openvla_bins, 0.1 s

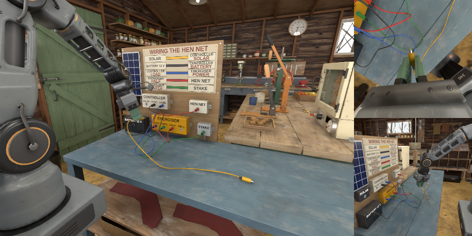R -170 -7 708, 32 87 37, 36 25 -90, 12. Base. Camera 375, -1 -96 -28

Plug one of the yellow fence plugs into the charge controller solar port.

123 121 145 128 111 124 0 128 128 128
